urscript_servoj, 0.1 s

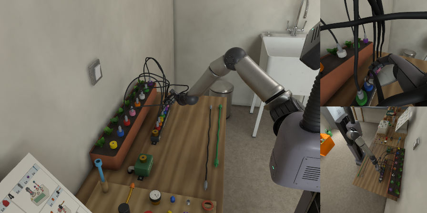R joints 132 31 -11 94 24 32 38, 593 -449 89, 77 6 -63, 8 -100 0, 20, tips 13 22 105, 20 54 105, 5 55 105, -8 33 54. Torso joints 732. Base. Camera 328 625 808, 22 -80 -56, -97 -23 -5
servoj([2.2968, 0.5384, -0.2003, 1.6369, 0.4269, 0.5567, 0.6557])
rq_move(192)
set_thumb([0.013, 0.022, 0.105])
set_index([0.020, 0.054, 0.105])
set_middle([0.005, 0.055, 0.105])
set_ring([-0.008, 0.033, 0.054])
set_torso([0.732])
set_base([0.000, 0.000, 0.0000])

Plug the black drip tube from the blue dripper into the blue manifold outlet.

servoj([2.4132, 0.5941, -0.2570, 1.7782, 0.3413, 0.6188, 0.6696])
rq_move(179)
set_thumb([0.013, 0.021, 0.104])
set_index([0.019, 0.057, 0.106])
set_middle([0.005, 0.057, 0.105])
set_ring([-0.008, 0.033, 0.056])
set_base([0.000, 0.000, -0.0002])
